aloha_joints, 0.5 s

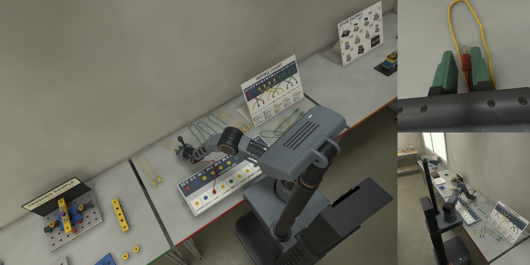R joints -34 64 83 -149 28 -19, 633 337 35, 81 26 -53, 31 -95 0, 21. Torso joints 581. Base. Camera -185 478 1287, 56 -20 -81, -50 -86 -13
[-0.599, 1.124, 1.448, -2.608, 0.486, -0.332, 0.23, 0.581, 0.000, 0.000, 0.000]

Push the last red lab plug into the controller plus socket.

[-0.599, 1.151, 1.430, -2.617, 0.494, -0.322, 0.23, 0.581, 0.000, 0.000, 0.000]
